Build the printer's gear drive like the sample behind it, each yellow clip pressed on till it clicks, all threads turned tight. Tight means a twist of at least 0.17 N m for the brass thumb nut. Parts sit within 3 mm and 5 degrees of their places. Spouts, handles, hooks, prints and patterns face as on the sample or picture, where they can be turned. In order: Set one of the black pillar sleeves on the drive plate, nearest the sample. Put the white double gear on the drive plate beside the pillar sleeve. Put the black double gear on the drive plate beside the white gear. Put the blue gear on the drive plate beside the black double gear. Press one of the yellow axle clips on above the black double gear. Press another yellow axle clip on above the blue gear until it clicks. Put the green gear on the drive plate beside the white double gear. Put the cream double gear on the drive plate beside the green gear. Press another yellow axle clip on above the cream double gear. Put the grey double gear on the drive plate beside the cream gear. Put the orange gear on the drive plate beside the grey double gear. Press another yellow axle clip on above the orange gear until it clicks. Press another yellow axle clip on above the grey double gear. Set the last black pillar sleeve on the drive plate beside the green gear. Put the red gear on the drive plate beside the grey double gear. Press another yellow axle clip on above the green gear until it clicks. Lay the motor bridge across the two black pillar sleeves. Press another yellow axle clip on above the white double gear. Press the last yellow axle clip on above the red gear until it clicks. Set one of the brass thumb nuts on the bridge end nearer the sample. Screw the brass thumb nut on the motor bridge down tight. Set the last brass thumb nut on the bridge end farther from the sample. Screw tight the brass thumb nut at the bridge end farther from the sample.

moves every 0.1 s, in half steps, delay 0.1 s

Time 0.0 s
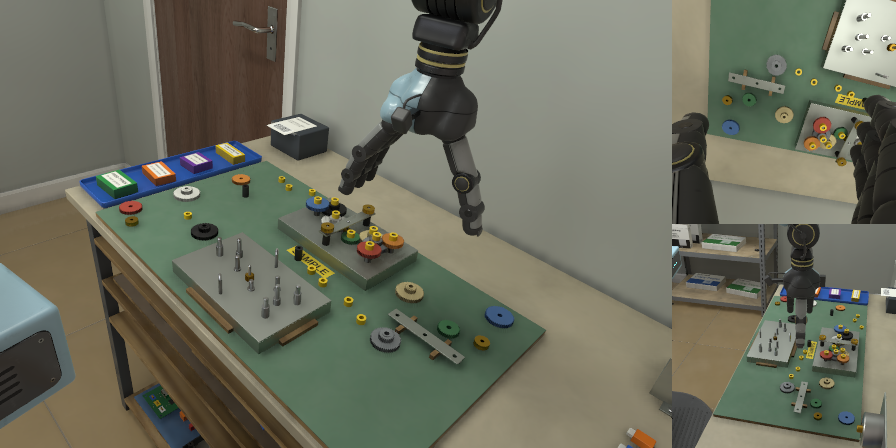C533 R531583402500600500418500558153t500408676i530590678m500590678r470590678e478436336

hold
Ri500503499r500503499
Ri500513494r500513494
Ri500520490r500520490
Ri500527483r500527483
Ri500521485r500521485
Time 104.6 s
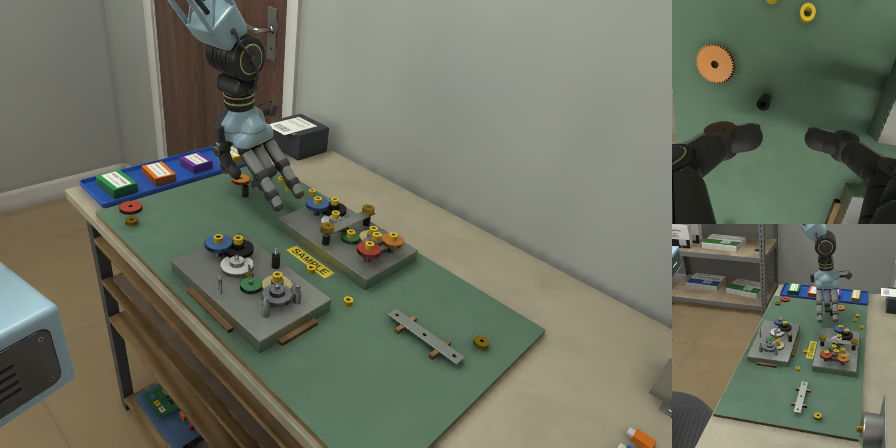C533 R461631492507599508577500437040t500467658i530625656m500530660r470625657e413477420

R473518594502502499500
R477518578502502499500
R484520559
R493520536503502501500
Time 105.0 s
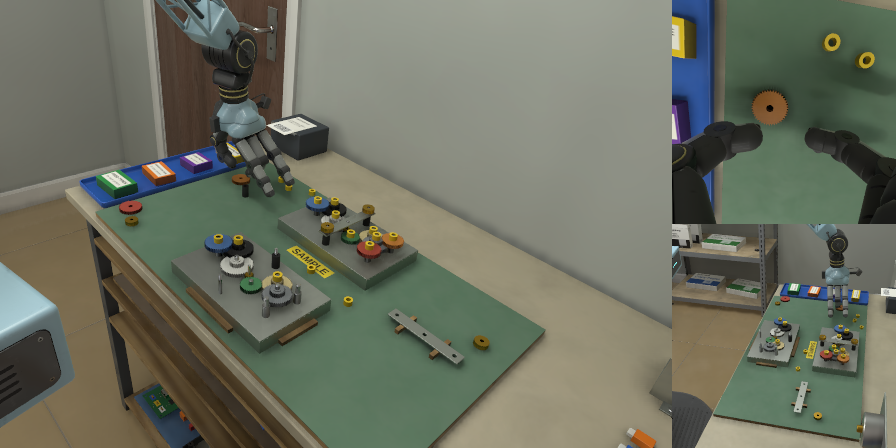C533 R456635511507599508576499435040t500467658i530625656m500530660r470625657e408491427

R497522517
R499514503
R500508500
hold
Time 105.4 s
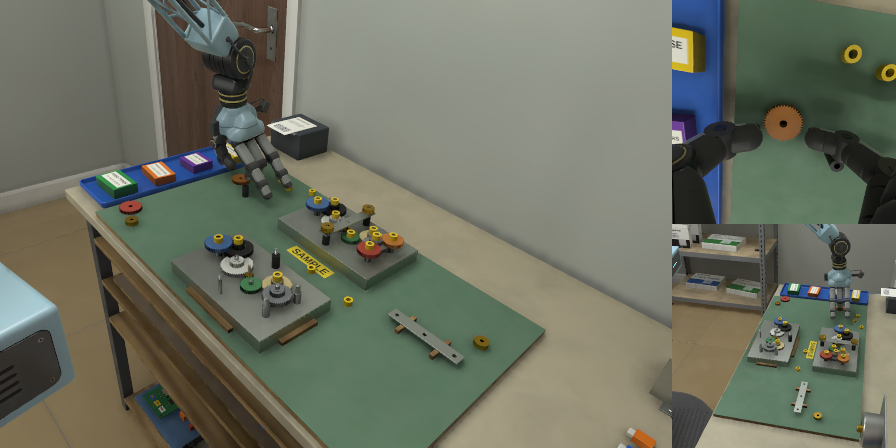C533 R455639514507599508576500435040t500467658i530625656m500530660r470625657e408497429

hold
hold
R503510501
R503518501
R503522501
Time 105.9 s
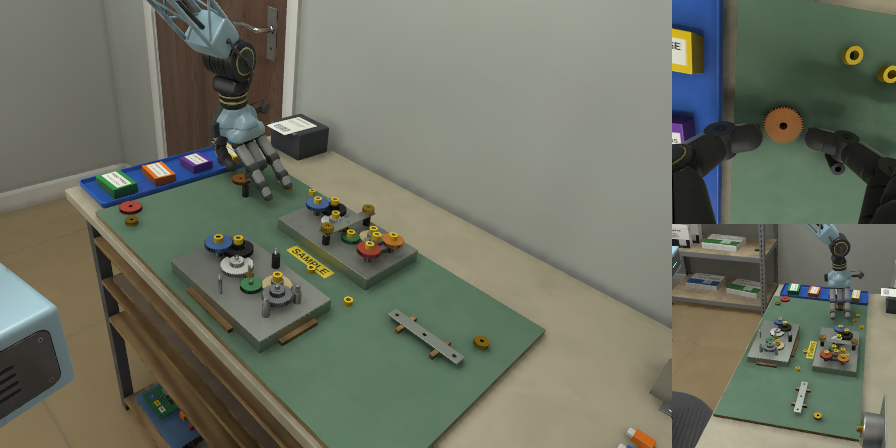C533 R455640514507599509576500435040t500467658i530625656m500530660r470625657e408497429

R503514501
R502508499
hold
hold
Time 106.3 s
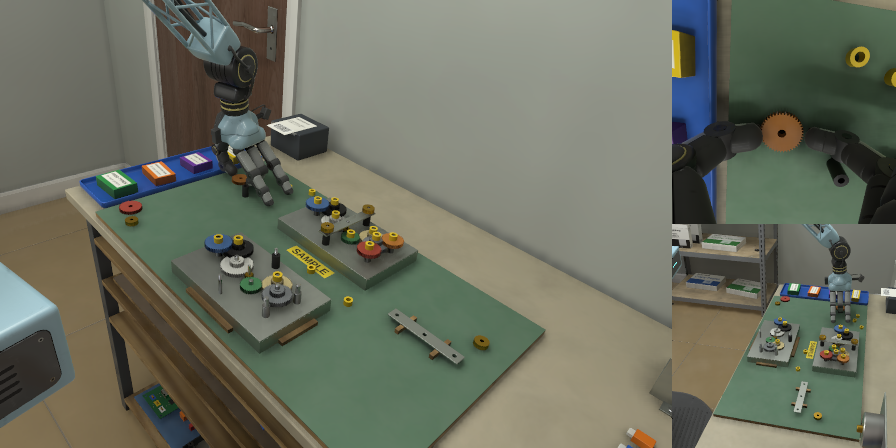C533 R455643514507599509576500435040t500467658i530625656m500530660r470625657e409500430

hold
Rt500504500m500497500
Rt500506500m500495500
hold
Rm500495500
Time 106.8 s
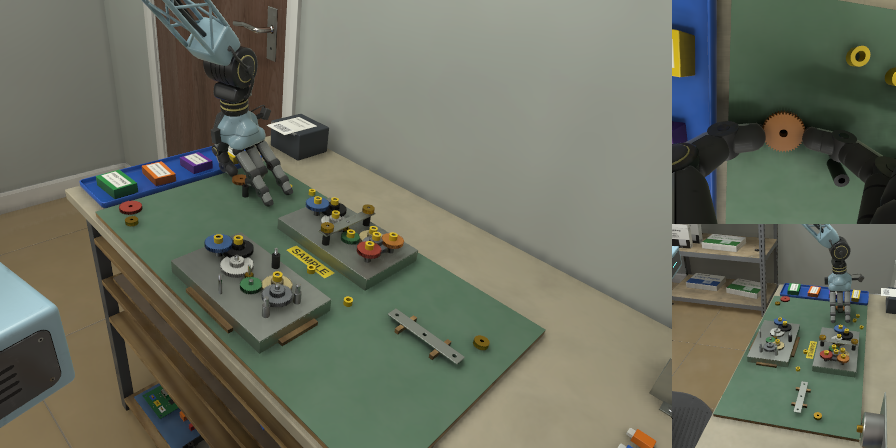C533 R455643514507599509576500435034t500471658i530625656m500527660r470625657e409500430

Rt500499499i500499501m500497499r500499501
R500500500t500501498i500495505m500495497r500495504
R500498500i500493506r500493506
Rt500503499i500493506m500495499r500493506
Rt500504499i500495504r500493505
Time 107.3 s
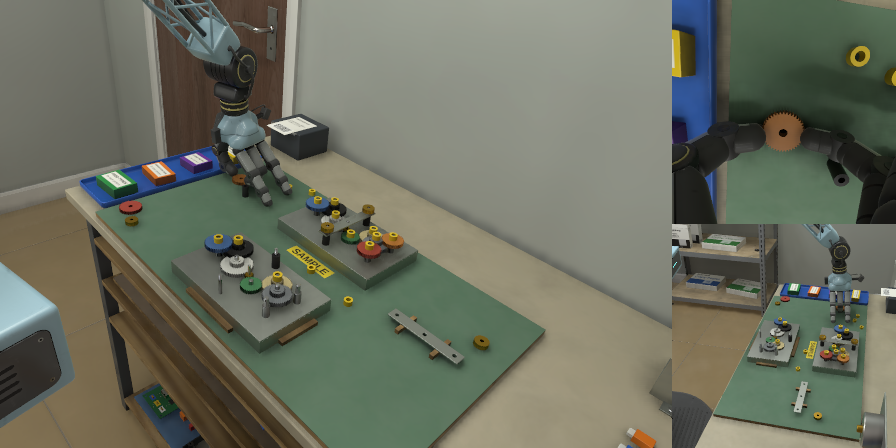C533 R455643514507599509576500435032t500471657i530621660m500526659r470621660e409499430

Ri500494505m500495499r500492506
Rt500505498i500494505m500493497r500492506
Rt500506498m500492497r500492506
Ri500502498m500491497r500506495
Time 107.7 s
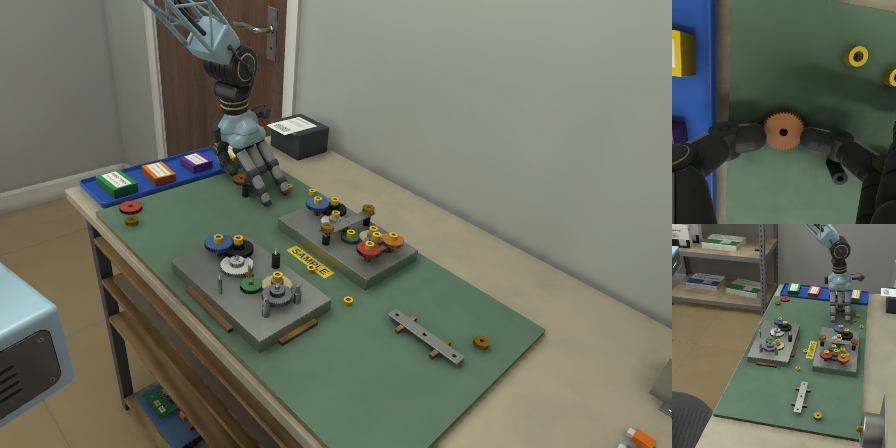C533 R455642514507599508576500435032t500471658i530614666m500526660r470617663e409499430

Ri500502498r500506495
Rr500506495
Ri500506496r500506495
Ri500506495r500505496
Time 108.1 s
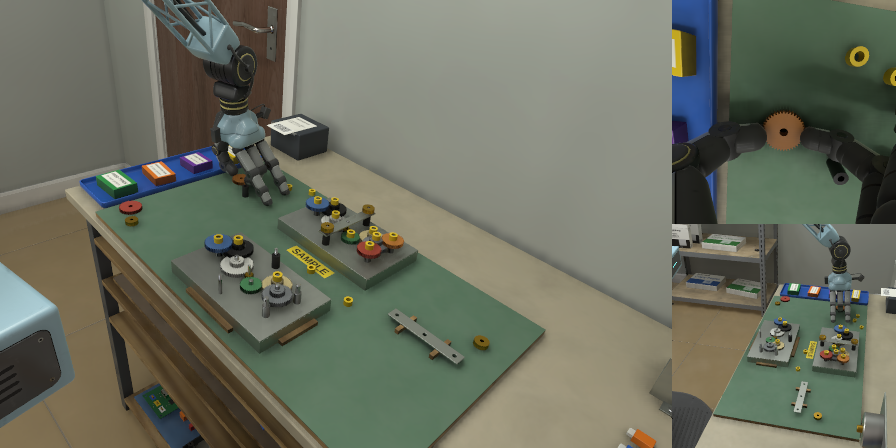C533 R455642514507599509576500435032t500471658i530614666m500526660r470622659e408499430

Ri500506495r500502498
Ri500505496r500502498
hold
hold
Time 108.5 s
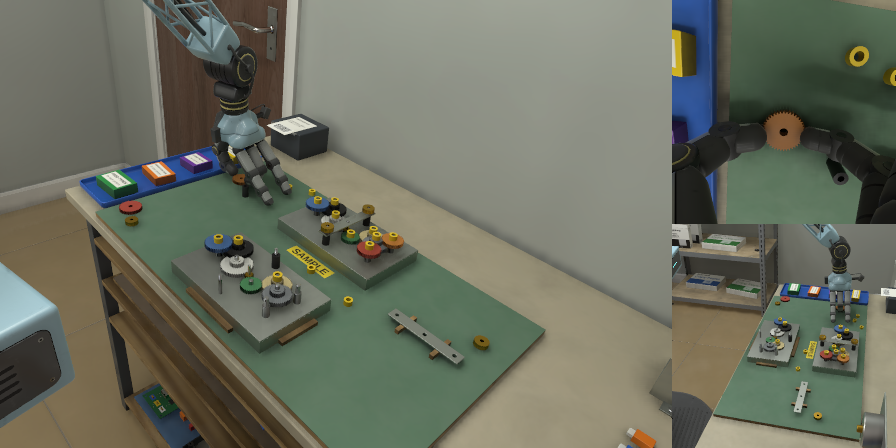C533 R455642514507599509576500435031t500471658i530621660m500526660r470625657e409499430

hold
R500488500
R501474497
R503452491500502500500
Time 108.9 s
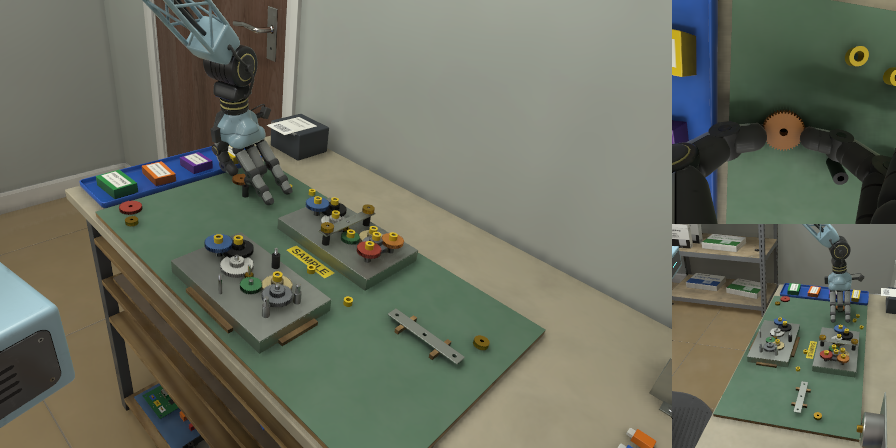C533 R455642514507599509576500435031t500471658i530623658m500526660r470627655e409499430

R507438478500504500500
R519438452500508500500
R528448426498512501500
R533462409498516501500
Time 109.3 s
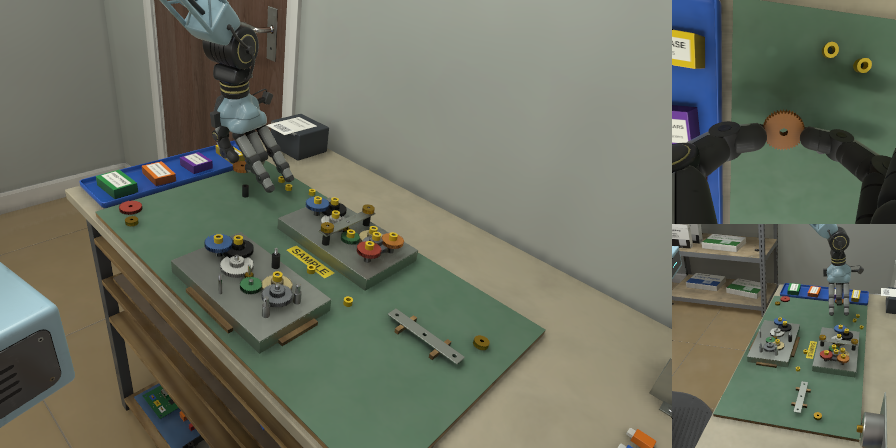C533 R457631509507599509574501432031t500471658i530623659m500526661r470627655e408488426

R534472403498518501500
R535482400497518499500
R537486399497518499500
R537490399499518498500
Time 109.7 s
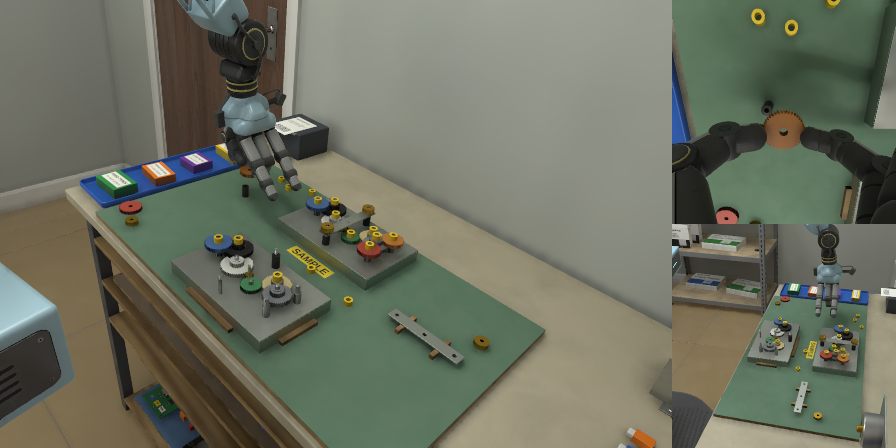C533 R464625490508599508565501424031t500471658i530623659m500526661r470627655e410474418

R537490399500518500500
R537492399498518501500
R537492399497520499500
R537494399497520499500
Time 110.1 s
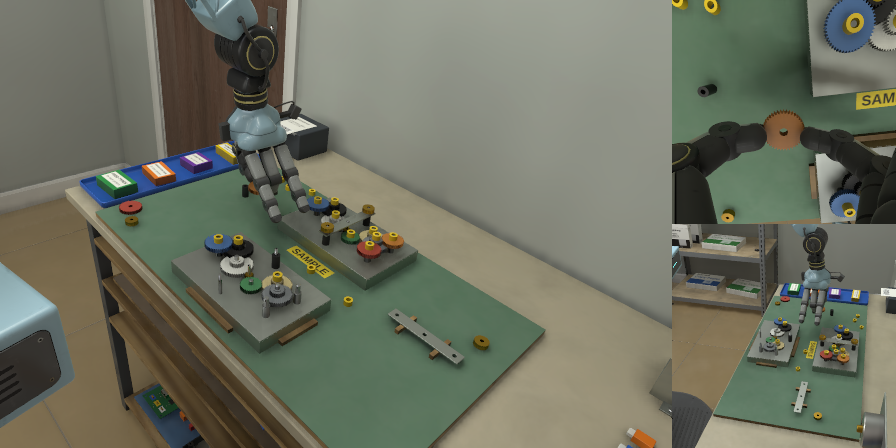C533 R471623469509599507554501416031t500471658i530623659m500526661r470627655e414464411

R535494400498518501500
R538496398498518501500
R537496399497518499500
R535496400499518498500
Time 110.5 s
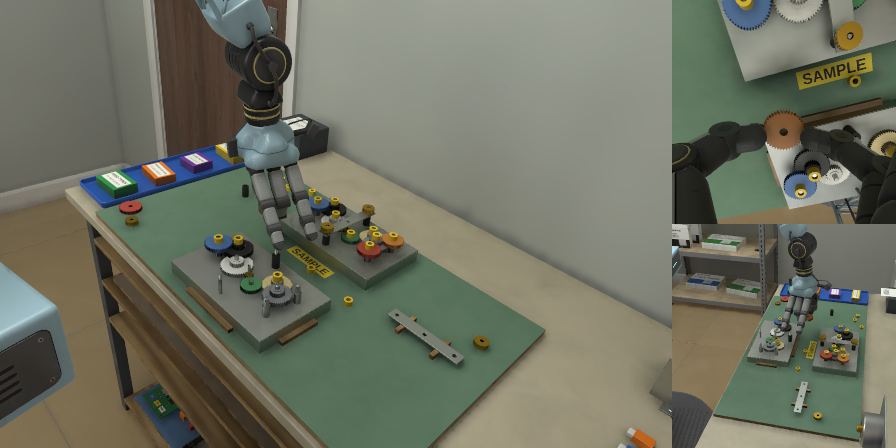C533 R479622447509599505543501409031t500471658i530623659m500526661r470627655e421456405

R537498399500518500500
R538500398498518501500
R537500399498518501500
R534502406497518499500
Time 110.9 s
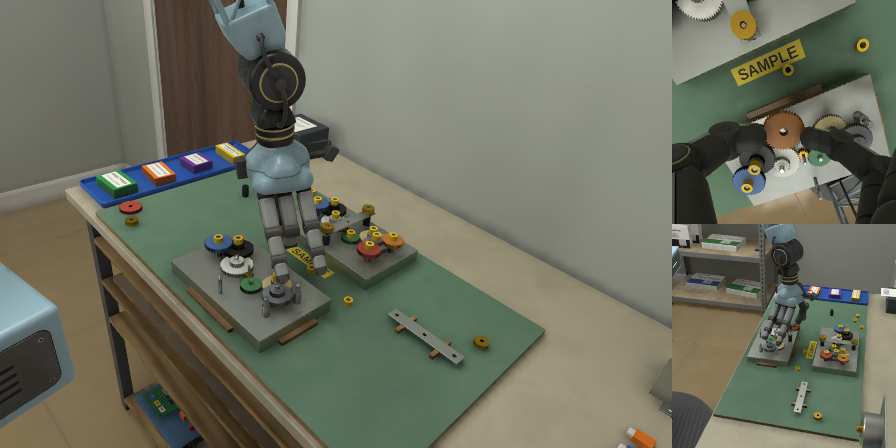C533 R486621426510599504530501405031t500471658i530623659m500526661r470627655e431450398

R533504411499516498500
R528510426500514500500
R519514442498510501500
R513518465498506501500
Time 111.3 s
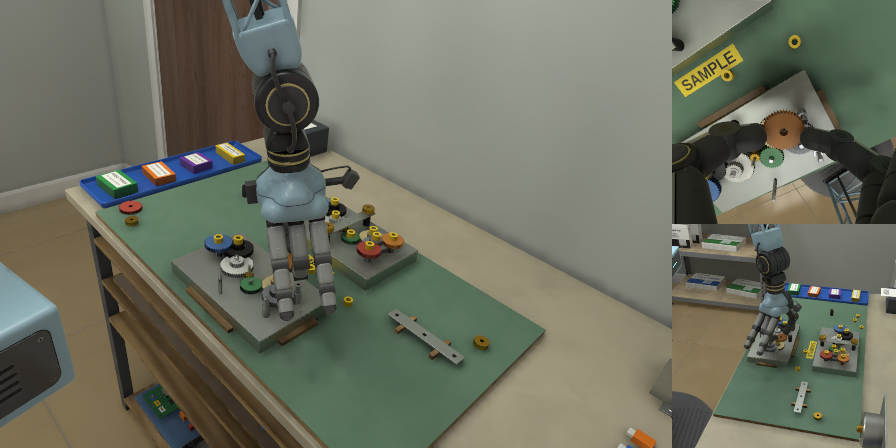C533 R493622408511599503519501402031t500471658i530623659m500526661r470627655e442447390

R505518485
R502514496
R500508500
hold
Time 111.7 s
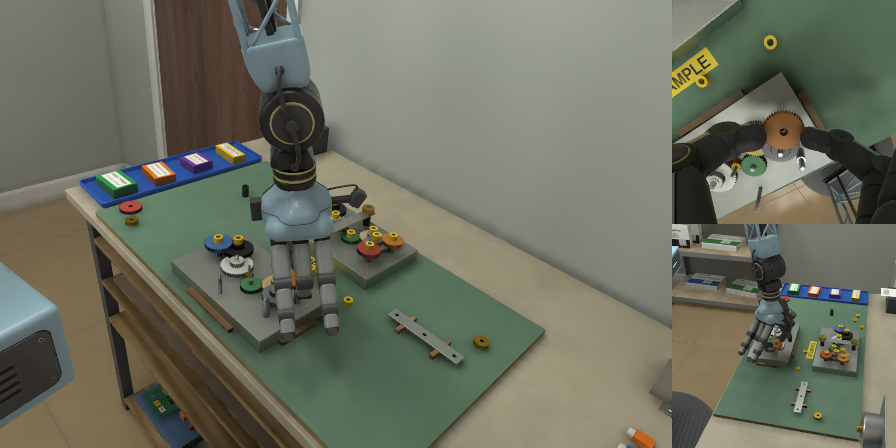C533 R494625404510599502516500401031t500471658i530623659m500526661r470627655e448448389

hold
hold
R500500500
R498502501
R497504502
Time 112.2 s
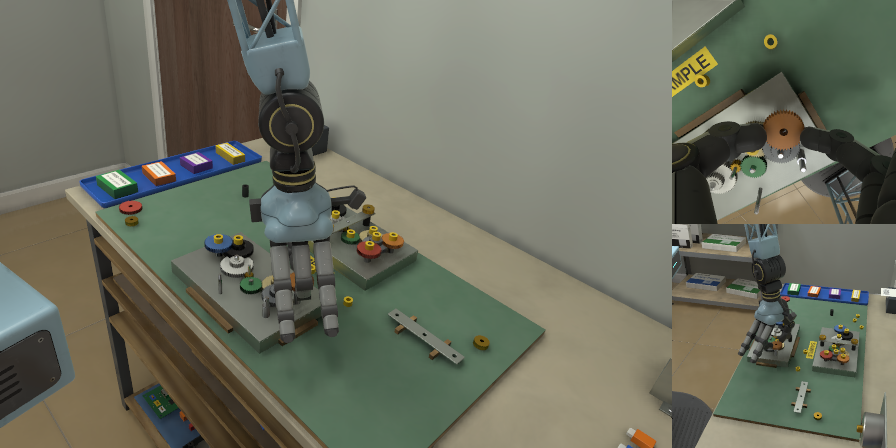C533 R494626404510599502516500401031t500471658i530623659m500526661r470627655e449449390

R498508501
R500510500
R502512499
R500512500
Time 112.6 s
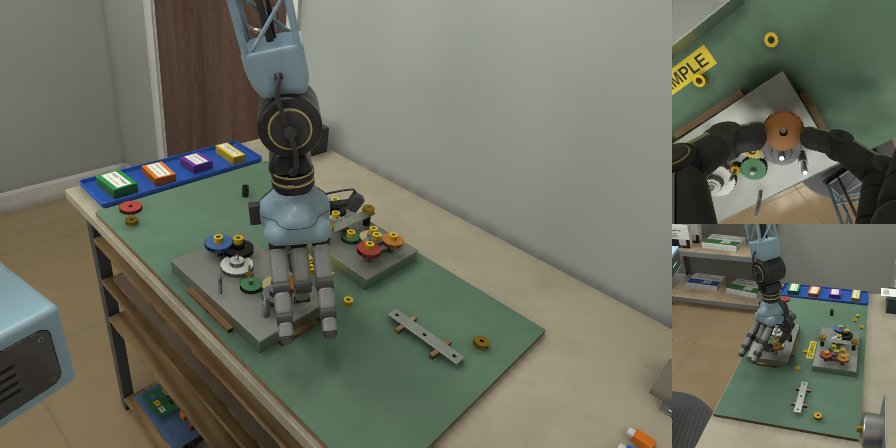C533 R494628404510599502516500401031t500471658i530623659m500525661r470627655e450449390

R500512500
R502512499
R502512499
R502510499
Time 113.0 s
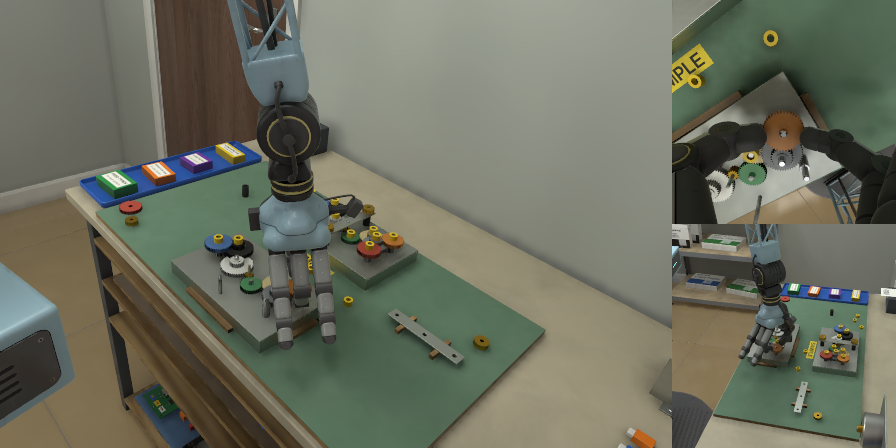C533 R494630404510599502516500401031t500471658i530623659m500525660r470627655e452451391

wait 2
R500502500t500505498i500502499m500493498
R500498500t500502499i500501500m500498499r500501499
R506492501t500499500m500501500r500501500
R515486505500496500500
